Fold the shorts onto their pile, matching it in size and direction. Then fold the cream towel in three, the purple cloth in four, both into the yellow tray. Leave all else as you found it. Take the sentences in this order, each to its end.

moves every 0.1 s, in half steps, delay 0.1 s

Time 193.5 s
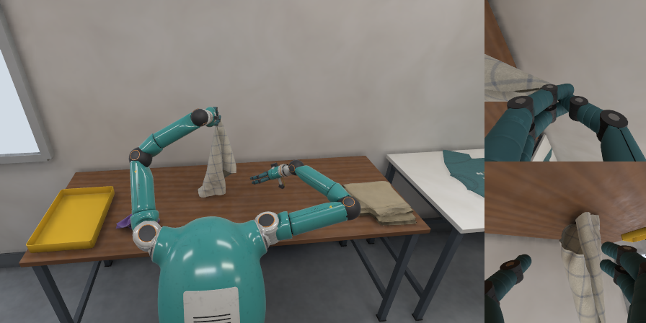C531 R519721578433554551434488426082t500451645i512550647m488550647e601697487 L467649601523537590509407536000t500501643i512502644m488500645e392664529

R492510536495522526500t500511500i500489500m500489500
R491510533494520527500t500498500i500501500m500501500
R491508530494518527500i500503500m500503500
R491506527496518529500
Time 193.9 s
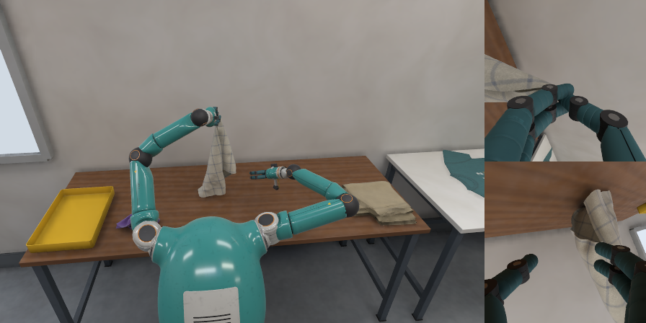C531 R517723586432543559427471438068t500458646i512543647m488543647e601696491 L467649601523537590509407536000t500501643i512502644m488500645e392664529

R490506523494516530500
R490506520494514530500
R488506519494512530500m500501500
R486504515494508530500
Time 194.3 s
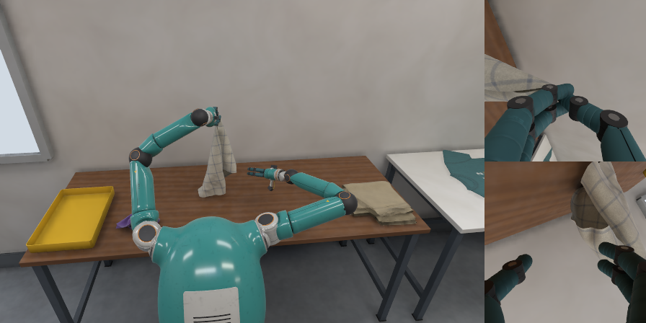C531 R515724592432531566429452449079t500451646i512547647m488547647e600696494 L467649601523537590509407536000t500501643i512502644m488500645e392664529

R493504510495506526500e502516510 Le499500501
R496502504498504517500e505518507
R496500502498502511500e504518504
R496500502498502511500e504516504
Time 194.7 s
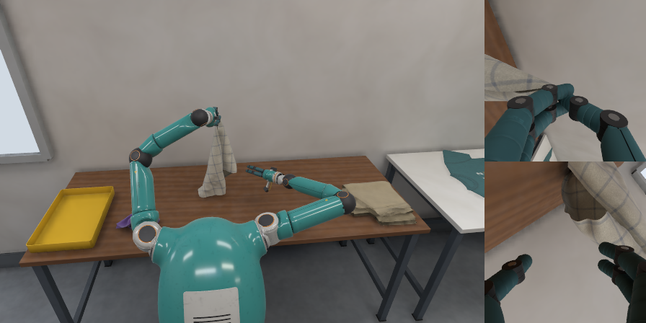C531 R513725594430521569436438454079t500451646i512547647m488548647e600699497 L467650601523538590509407536000t500501643i512502644m488500645e392665529

R496504502496502513500e503518506
R493502502497502519500
R489504500495500526500
R490504499495498523500
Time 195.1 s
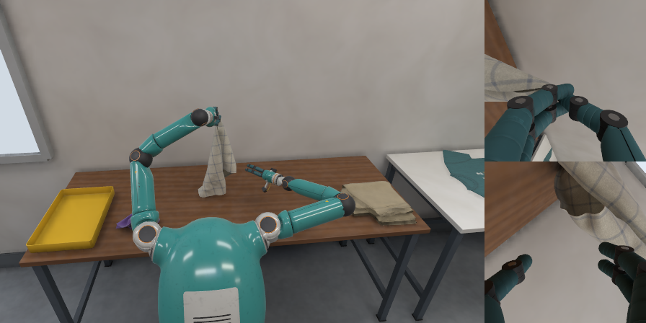C531 R512724595430515570443430457079t500451646i512547647m488548647e600702498 L467649601523537590509407536000t500501643i512502644m488500645e392665529

hold
hold
hold
R496502499495500514500
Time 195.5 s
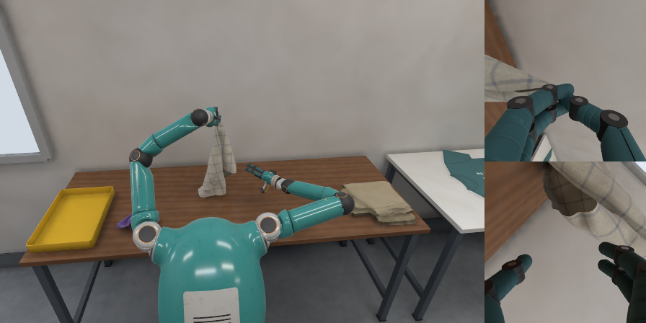C531 R510725594428509569450424458079t500451645i512547647m488548647e600701499 L467649601523537590509407536000t500501643i512502644m488500645e392665529

R491502495491498527500
R488502492491496530500
R488502489491496530500
R488502486491494530500
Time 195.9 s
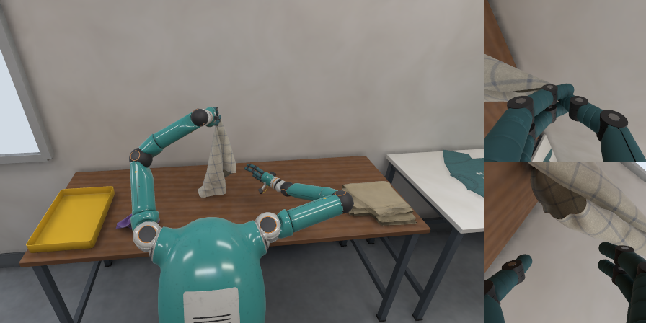C531 R509725593426501568464415461079t500451645i512547647m488548647e599700501 L467649601523537590509407536000t500501643i512502644m488500645e392665529

R489500485491492530500
R492500482491492530500
R492500482490490529500
R492500479490488529500e499504513
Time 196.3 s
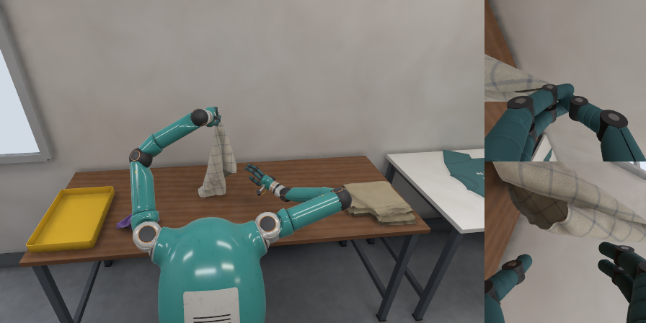C531 R506725590424488564486407466079t500451645i512547647m488548647e598699504 L467649601523537590509407536000t500501643i512502644m488500645e392665529

R493500478490488529500e499510513
R495502476491488527500
R495498473491486527500
R495498473490484526500
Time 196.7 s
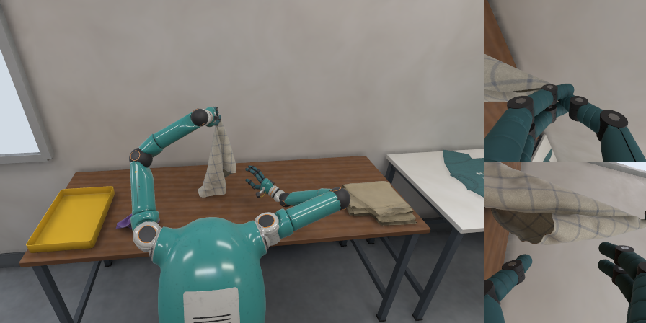C531 R505724585423476559510404473079t500451645i512547647m488548647e598701507 L467649601523537590509407536000t500501643i512502644m488500645e392665529

R498500476491486524500
R499500483494490516500
hold
R500500500
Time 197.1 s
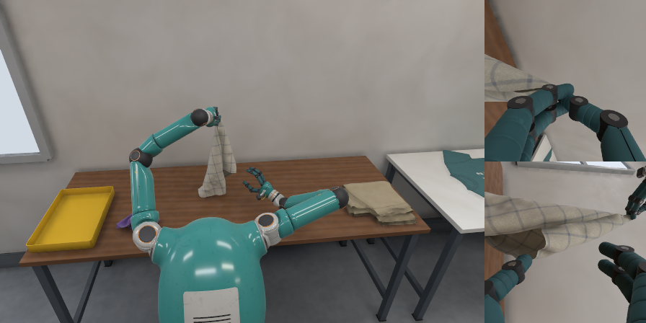C531 R504724580422466553528406481079t500451645i512547647m488548647e597701508 L467649601523537590509407536000t500501643i512502644m488500645e392665529

hold
hold
hold
R491500510501502501500
R480502522503502503500
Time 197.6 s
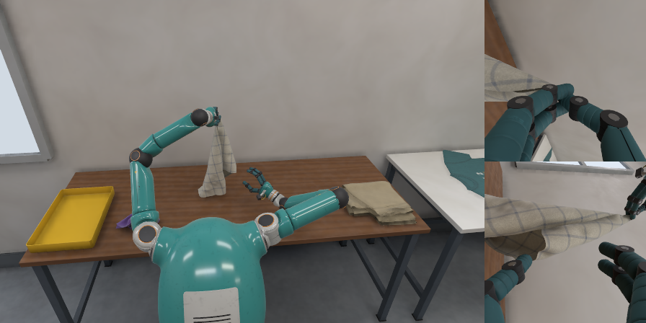C531 R504724580422466553528406481079t500451645i512547647m488548647e597701509 L467649601523537590509407536000t500501643i512502644m488500645e392665529

R474502525503502503500
R476502524503502503500
R475500521502502504500
R477500522502502504500
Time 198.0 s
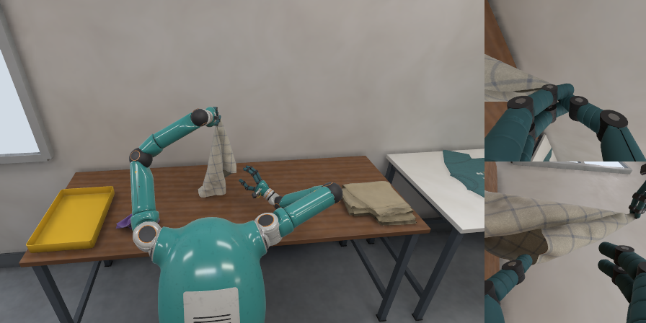C531 R499724585424463553530407479079t500451645i512547647m488548647e593702517 L467649601523537590509407536000t500501643i512502644m488500645e392665529

R476500524503502503500
R474500522503502503500
R474500520502502504500
R474500520
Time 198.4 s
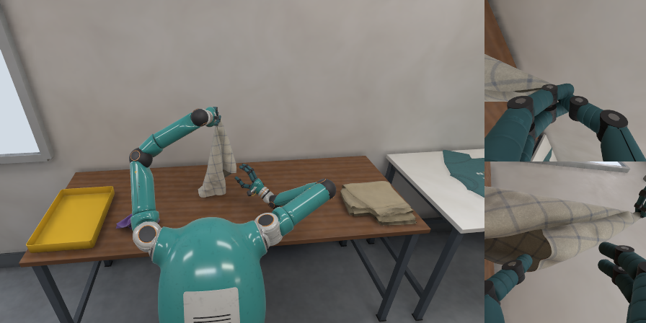C531 R493724590426460554532408477079t500451645i512547647m488548647e588703525 L467649601523537590509407536000t500501643i512502644m488500645e392665529

R471500522501502501500
R468498523e469498534
R467496524
R466494523
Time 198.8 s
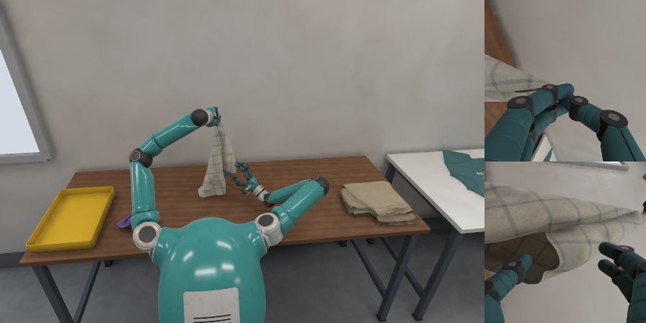C531 R487724595426459554533409476079t500451645i512547647m488548647e583703532 L467650601523538590509407536000t500501643i512502644m488500645e392665529

R471494520
R477494517
R484490512
R490488507
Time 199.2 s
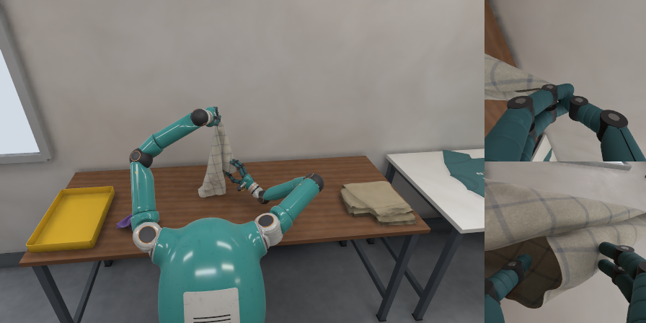C531 R481722600426459554533409476079t500451645i512547647m488548647e578703537 L467649601523537590509407536000t500501643i512502644m488500645e392665529

R494484503
R496478502
R497470500
R500462500
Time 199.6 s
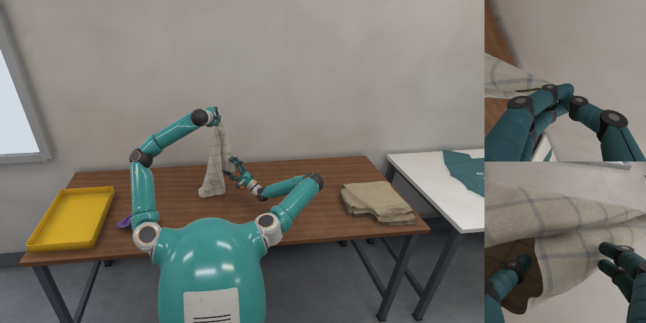C531 R480718600426459554533409476079t500451645i512547647m488548647e578702537 L467649601523537590509407536000t500501643i512502644m488500645e392665529

R501458501
R500458500
R500474500
hold
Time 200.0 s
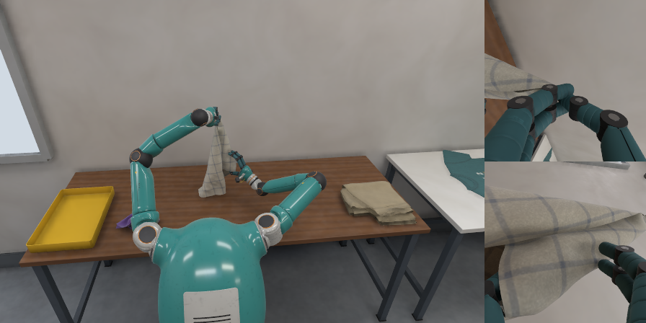C531 R480710600426459554533409476079t500451645i512547647m488548647e580699534 L467649601523537590509407536000t500501643i512502644m488500645e392665529

R500500500
hold
hold
hold
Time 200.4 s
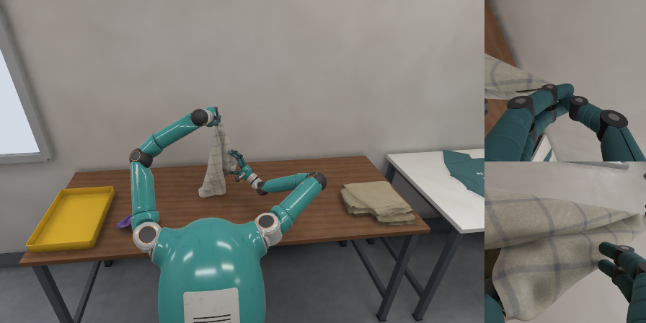C531 R480709600426459554533409476079t500451645i512547647m488548647e580699534 L467649601523537590509407536000t500501643i512502644m488500645e392665529

hold
hold
hold
hold
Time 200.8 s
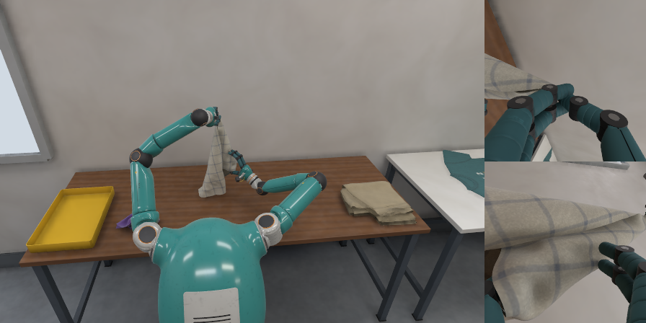C531 R480709600426459554533409476079t500451645i512547647m488548647e580699534 L467649601523537590509407536000t500501643i512502644m488500645e392665529

hold
R500500489e499490499
R499498477e501494496
R497496473
R497500473
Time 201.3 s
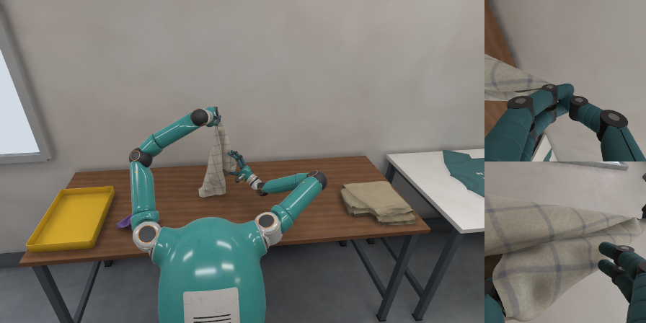C531 R480709597427459554533409476079t500451645i512547647m488548647e580697534 L467649601523537590509407536000t500501643i512502644m488500645e392665529

R497500473
R499500475
R499498475
R498498476
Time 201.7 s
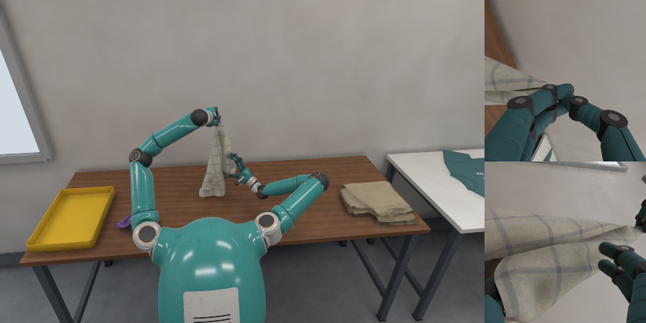C531 R479709592427459554533409476079t500451645i512547647m488548647e582698532 L467649601523537590509407536000t500501643i512502644m488500645e392665529

R498498485
hold
R500500500
hold
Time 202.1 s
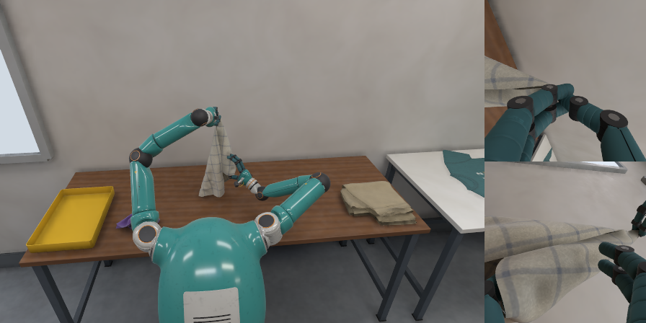C531 R479709589427459554533409476079t500451645i512547647m488548647e583698531 L467649601523537590509407536000t500501643i512502644m488500645e392665529

hold
hold
hold
hold
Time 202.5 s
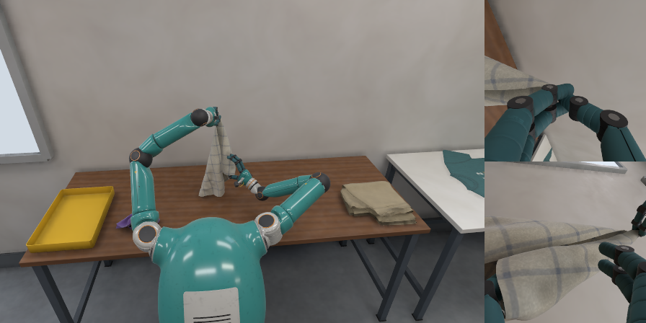C531 R479709589426459554533409476079t500451645i512547647m488548647e583698531 L467649601523537590509407536000t500501643i512502644m488500645e392665529

R499504501t500505500i500495500m500495500
R499506501
R499506501i500495500
R497506500t500502500i500495500m500495500
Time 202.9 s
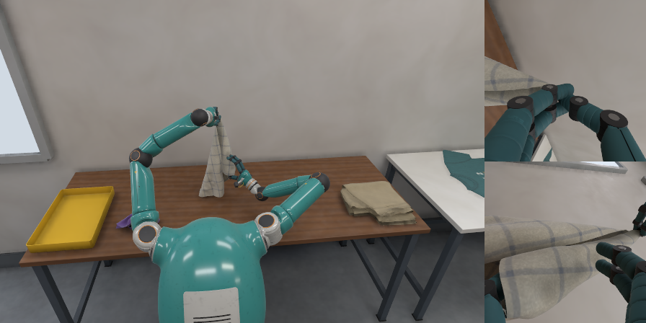C531 R479710589426459554533409476072t500455646i512544647m488544647e583698531 L467649601523537590509407536000t500501643i512502644m488500645e392665529

R497508500t500504500i500495500m500495500
R499508501t500504500i500495500m500495500
R497508503t500505500i500495500m500495500
R497508503499498499500t500505500i500495500m500495500
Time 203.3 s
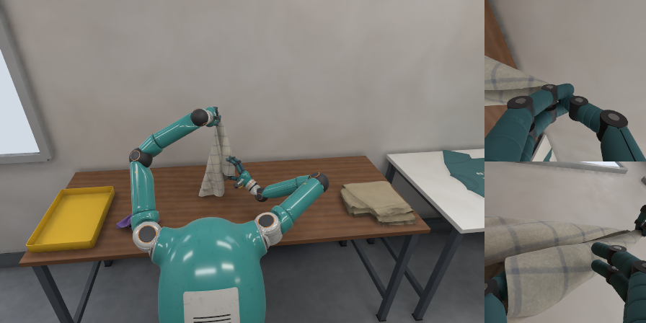C531 R478711589427459554533409476062t500459646i512538647m488539647e582699532 L467649601523537590509407536000t500501643i512502644m488500645e392665529

R497508500t500505500i500495500m500495500
R499506501500500500500t500505500i500495500m500495500
R499506501t500505500i500495500m500495500
R499506501t500505500i500495500m500495500
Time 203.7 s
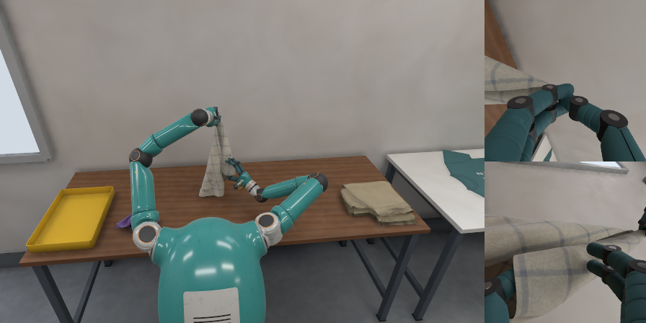C531 R478713590426460554533409476051t500465646i512532647m488533647e581699533 L467649601523537590509407536000t500501643i512502644m488500645e392665529

R497508500t500505500i500495500m500494500
R497508500t500505500i500494500m500494500
R499508501t500505500i500494500m500494500
R497508503t500505500i500494500m500494500e495496506
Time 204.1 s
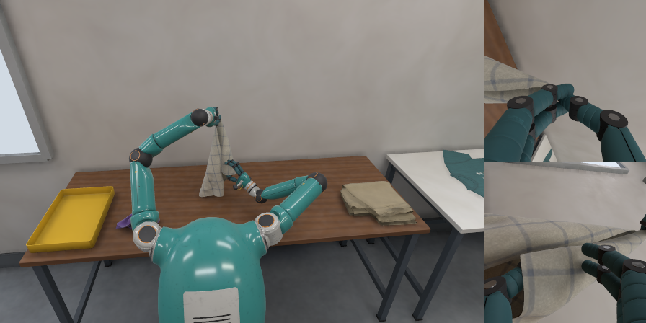C531 R477714590426459554533409476038t500471646i512526647m488526647e581700534 L467649601523537590509407536000t500501643i512502644m488500645e392665529

R497506503t500505500i500494500m500494500
R499506501t500505500i500494500m500494500
R499508501t500505500i500494500m500494500
R497508500t500505500i500494500m500494500
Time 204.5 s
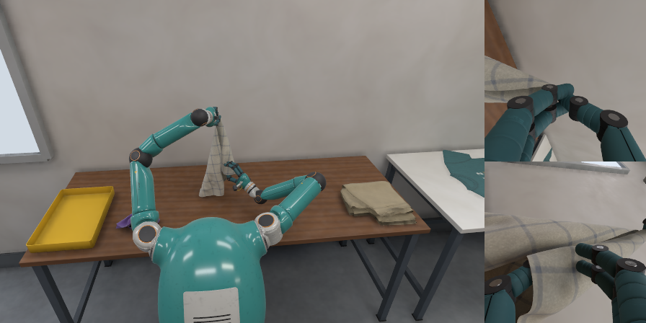C531 R477716590426460554533409476025t500477646i512519647m488519647e579700535 L467649601523537590509407536000t500501643i512502644m488500645e392665529

R497506500t500505500i500494500m500494500
R499506501t500505500i500494500m500494500
R499508501t500505500i500494500m500494500
R497508500t500505500i500494500m500494500
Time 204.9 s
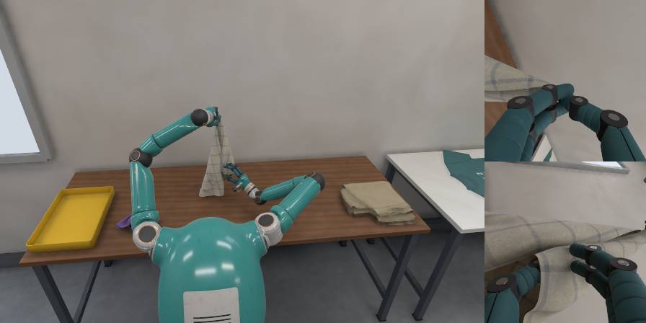C531 R476718591426459554533409476010t500484646i512511647m488512647e579701536 L467649601523537590509407536000t500501643i512502644m488500645e392665529

R496506502t500505500i500494500m500494500
R497506503t500505500i500494500m500494500
R499508501t500505500i500494499m500493499
R499508501t500505500i500494499m500493499
